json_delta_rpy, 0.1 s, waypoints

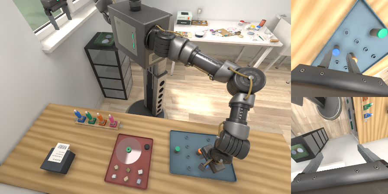R 390 -228 1351, 1 -9 -100, 79 61 -5, 110. L 187 740 890, 0 -1 -100, -35 -94 1, 44. Base. Camera 522 675 1646, -39 -50 -78, -78 63 -2

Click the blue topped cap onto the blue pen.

{"right": {"position": {"x": 0.8, "y": -0.9, "z": 0.3}, "rotation": {"roll": -0.1, "pitch": 0.0, "yaw": 0.0}}, "left": {"position": {"x": -5.8, "y": 15.0, "z": -16.0}, "rotation": {"roll": 0.2, "pitch": 0.0, "yaw": 0.0}}, "base": {"forward": 1.3, "left": 0.0, "turn_left": 0.0}}
